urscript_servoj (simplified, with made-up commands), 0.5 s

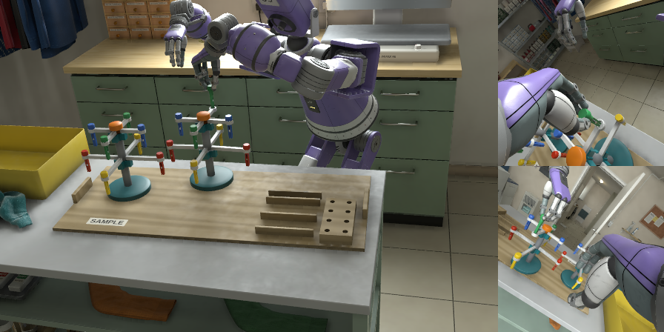R joints 150 109 -78 127 119 -69 -9, 354 -323 305, 31 22 -93, 76 53 38, 46, tips 15 16 124, 24 77 125, 6 77 125, -10 40 66. L joints 133 21 -70 94 113 -77 -12, 433 -73 302, 1 0 -100, 1 100 0, 14, tips 15 -32 124, 23 -62 125, 7 -60 125, -10 -43 56. Torso joints 382. Base. Camera 1511 1238 934, -59 -65 -48, -70 71 -9
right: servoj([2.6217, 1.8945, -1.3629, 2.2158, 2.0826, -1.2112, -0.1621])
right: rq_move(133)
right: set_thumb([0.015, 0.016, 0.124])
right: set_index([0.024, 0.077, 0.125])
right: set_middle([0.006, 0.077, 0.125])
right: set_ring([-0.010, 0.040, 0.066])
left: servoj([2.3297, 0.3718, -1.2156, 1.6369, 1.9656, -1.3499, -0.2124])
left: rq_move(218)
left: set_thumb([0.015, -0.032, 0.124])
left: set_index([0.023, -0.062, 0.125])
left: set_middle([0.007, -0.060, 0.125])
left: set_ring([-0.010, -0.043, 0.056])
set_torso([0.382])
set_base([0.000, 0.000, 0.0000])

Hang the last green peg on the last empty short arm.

right: rq_move(134)
right: set_thumb([0.014, 0.016, 0.124])
right: set_index([0.024, 0.078, 0.125])
right: set_ring([-0.010, 0.040, 0.065])
left: servoj([2.3089, 0.3802, -1.2224, 1.6614, 1.9477, -1.3330, -0.2142])
left: rq_move(255)
left: set_thumb([0.016, -0.043, 0.121])
left: set_index([0.022, -0.057, 0.123])
left: set_middle([0.006, -0.055, 0.122])
set_base([0.000, 0.000, 0.0004])
